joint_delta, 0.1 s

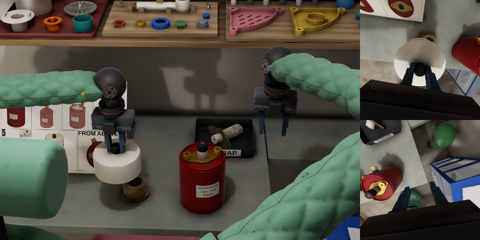R joints -48 130 41 97 -65 74 -148, 802 -415 271, -1 1 -100, 0 -100 -1, 50. L joints 94 31 -90 106 -86 91 -105, 730 16 215, 0 0 -100, 0 -100 0, 27. Torso joints 633. Camera -481 -396 1182, 81 15 -57, 17 -98 -2

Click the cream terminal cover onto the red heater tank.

R500500500501500499501500 L517448517455519518509473
